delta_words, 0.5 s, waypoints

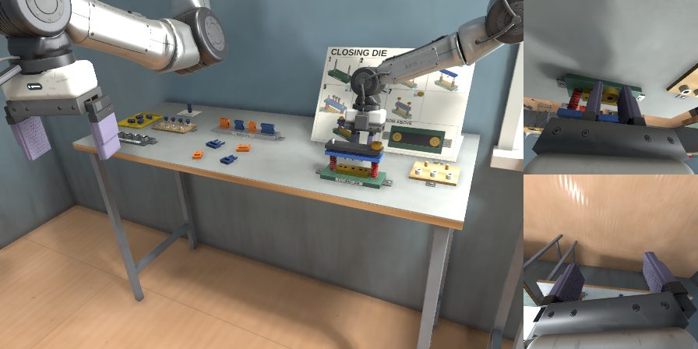R -264 185 470, 0 100 0, -99 0 16, 94. L 231 445 951, -10 97 -20, 90 0 -44, 27. Base. Camera 1304, -4 47 88, 100 8 0

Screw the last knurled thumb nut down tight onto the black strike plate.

R right 0 L left 35 up 67 near 6 ccw 25 close 27 B500500500
